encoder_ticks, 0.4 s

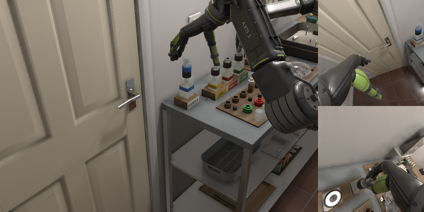R joints 112 49 -117 88 -114 86 -79, 572 -387 179, 3 -2 -100, 48 -88 3, 8, tips 15 34 125, 24 57 126, 6 57 125, -10 43 56, -22 42 51. L joints 131 60 -86 91 92 -98 31, 463 338 442, 0 0 -100, -100 0 0, 96, tips 15 12 123, 21 -106 124, 4 -106 125, -13 -107 122, -28 -104 102. Torso joints 457. Base. Camera 104 1101 831, 45 -71 -54, -85 -52 -4
3325,2604,719,3046,751,3025,1147,8,15,34,125,24,57,126,6,57,125,-10,43,56,-22,42,51,3538,2733,1071,3080,3097,939,2400,96,15,12,123,21,-106,124,4,-106,125,-13,-107,122,-28,-104,102,457,0,0,2048

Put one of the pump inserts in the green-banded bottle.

3315,2602,716,3044,746,3019,1153,0,16,39,124,23,53,125,6,56,124,-10,43,56,-22,42,52,3538,2732,1071,3080,3097,939,2400,96,15,12,123,21,-106,124,4,-106,125,-13,-107,122,-28,-104,102,457,0,0,2048
